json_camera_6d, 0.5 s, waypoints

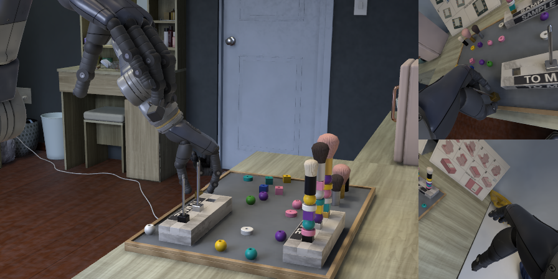R -102 -57 708, -1 98 22, 92 9 -37, 96, tips 15 -12 123, 21 106 124, 4 106 125, -13 107 122, -28 104 102. L -20 95 1196, 0 97 23, -99 2 -10, 16, tips 15 -25 124, 15 -69 126, 6 -44 74, -10 -41 66, -22 -39 60. Base. Camera 1198, 1 -98 -22
{"right": {"position": [-0.102, -0.057, 0.708], "rotation": [0.381, -0.199, 0.903, 0.925, 0.091, -0.370], "gripper": 0.096, "thumb": [0.015, -0.012, 0.123], "index": [0.021, 0.106, 0.124], "middle": [0.004, 0.106, 0.125], "ring": [-0.013, 0.107, 0.122], "little": [-0.028, 0.104, 0.102]}, "left": {"position": [-0.020, 0.095, 1.196], "rotation": [0.107, 0.225, -0.969, -0.994, 0.020, -0.105], "gripper": 0.016, "thumb": [0.015, -0.025, 0.124], "index": [0.015, -0.069, 0.126], "middle": [0.006, -0.044, 0.074], "ring": [-0.010, -0.041, 0.066], "little": [-0.022, -0.039, 0.060]}, "base": [0.000, 0.000, 0.000]}

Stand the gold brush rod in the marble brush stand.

{"right": {"position": [-0.102, -0.057, 0.708], "rotation": [0.381, -0.200, 0.903, 0.925, 0.091, -0.370], "gripper": 0.096, "thumb": [0.015, -0.012, 0.123], "index": [0.021, 0.106, 0.124], "middle": [0.004, 0.106, 0.125], "ring": [-0.013, 0.107, 0.122], "little": [-0.028, 0.104, 0.102]}, "left": {"position": [-0.020, 0.100, 1.196], "rotation": [0.107, 0.224, -0.969, -0.994, 0.020, -0.105], "gripper": 0.009, "thumb": [0.015, -0.027, 0.124], "index": [0.015, -0.064, 0.126], "middle": [0.006, -0.044, 0.074], "ring": [-0.010, -0.041, 0.066], "little": [-0.021, -0.039, 0.060]}, "base": [0.000, 0.000, 0.000]}
